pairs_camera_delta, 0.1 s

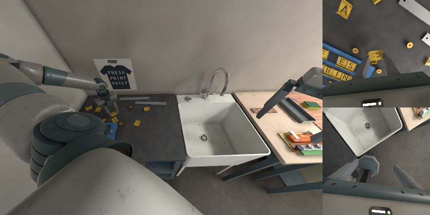R 392 56 337, 0 67 75, 78 47 -42, 128. L -364 40 827, 0 66 75, 78 -47 42, 48. Base. Head 39 48. Camera 705, 0 -66 -75

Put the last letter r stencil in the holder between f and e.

R: position x=+0 y=+0 z=+0 | L: position x=-59 y=+33 z=-29 rotation rx=+0.0 ry=-12.9 rz=-14.6 grip=-4 | base forward=+0 left=+0 turn_left=+0.0
